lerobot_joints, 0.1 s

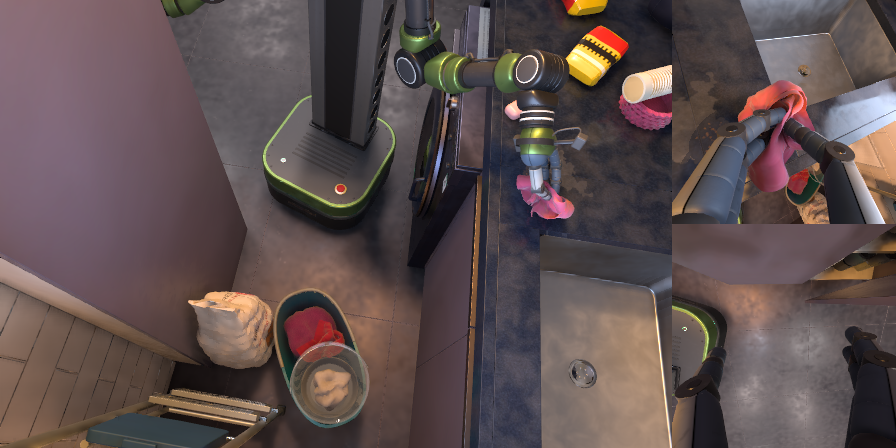R joints 52 9 66 13 -107 11, 338 -498 680, 14 -5 -99, 40 -91 11, 126, tips 0 -75 146, 12 74 147, -12 74 147. L joints 67 9 125 35 -81 109, 342 688 1084, 21 60 -78, 98 -10 19, 0, tips 0 7 146, 12 -6 148, -12 -6 148. Torso joints 656. Camera 948 514 1920, -36 -18 -92, -49 87 2
{"right_j1.pos": 52.5, "right_j2.pos": 8.8, "right_j3.pos": 66.3, "right_j4.pos": 13.1, "right_j5.pos": -106.8, "right_j6.pos": 11.5, "right_grip.pos": 100, "right_thumb_x.pos": 0.0, "right_thumb_y.pos": -74.8, "right_thumb_z.pos": 145.6, "right_index_x.pos": 11.5, "right_index_y.pos": 73.6, "right_index_z.pos": 146.7, "right_middle_x.pos": -11.5, "right_middle_y.pos": 73.6, "right_middle_z.pos": 146.7, "left_j1.pos": 67.0, "left_j2.pos": 9.3, "left_j3.pos": 124.5, "left_j4.pos": 35.3, "left_j5.pos": -81.0, "left_j6.pos": 108.5, "left_grip.pos": 0, "left_thumb_x.pos": 0.0, "left_thumb_y.pos": 6.8, "left_thumb_z.pos": 145.7, "left_index_x.pos": 11.5, "left_index_y.pos": -6.0, "left_index_z.pos": 147.6, "left_middle_x.pos": -11.5, "left_middle_y.pos": -6.5, "left_middle_z.pos": 147.7, "t1.pos": 656.0}

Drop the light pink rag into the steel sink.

{"right_j1.pos": 52.5, "right_j2.pos": 8.8, "right_j3.pos": 66.3, "right_j4.pos": 13.1, "right_j5.pos": -106.8, "right_j6.pos": 11.5, "right_grip.pos": 100, "right_thumb_x.pos": 0.0, "right_thumb_y.pos": -74.8, "right_thumb_z.pos": 145.6, "right_index_x.pos": 11.5, "right_index_y.pos": 73.6, "right_index_z.pos": 146.8, "right_middle_x.pos": -11.5, "right_middle_y.pos": 73.6, "right_middle_z.pos": 146.8, "left_j1.pos": 66.0, "left_j2.pos": 17.7, "left_j3.pos": 114.3, "left_j4.pos": 35.1, "left_j5.pos": -77.4, "left_j6.pos": 110.3, "left_grip.pos": 0, "left_thumb_x.pos": 0.0, "left_thumb_y.pos": -8.5, "left_thumb_z.pos": 138.5, "left_index_x.pos": 11.5, "left_index_y.pos": 7.0, "left_index_z.pos": 141.5, "left_middle_x.pos": -11.5, "left_middle_y.pos": 6.7, "left_middle_z.pos": 141.5, "t1.pos": 656.0}
